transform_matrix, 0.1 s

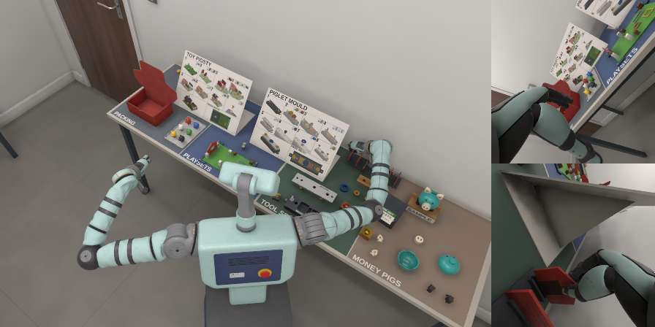R 578 -565 73, 39 -17 -91, 60 80 11, 0, tips 13 34 105, 17 46 105, 3 46 105. L 461 400 169, 40 15 -91, -85 44 -30, 81, tips 13 10 103, 18 -89 104, 3 -90 105. Base. Camera -479 71 1420, 60 -7 -80, -8 -100 2
right matrix: -0.703 0.597 0.387 0.578 0.583 0.795 -0.167 -0.565 -0.407 0.109 -0.907 0.073; gripper: 0.000; thumb: 0.013 0.034 0.105; index: 0.017 0.046 0.105; middle: 0.003 0.046 0.105
left matrix: -0.356 -0.847 0.395 0.461 -0.886 0.440 0.146 0.400 -0.298 -0.298 -0.907 0.169; gripper: 0.081; thumb: 0.013 0.010 0.103; index: 0.018 -0.089 0.104; middle: 0.003 -0.090 0.105
base: 0.000 0.000 0.000

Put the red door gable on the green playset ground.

right matrix: -0.703 0.597 0.386 0.578 0.584 0.795 -0.167 -0.566 -0.407 0.108 -0.907 0.115; thumb: 0.015 0.048 0.099; index: 0.017 0.037 0.102; middle: 0.003 0.041 0.102
left matrix: -0.356 -0.847 0.395 0.461 -0.886 0.440 0.145 0.400 -0.297 -0.298 -0.907 0.169; middle: 0.003 -0.089 0.105
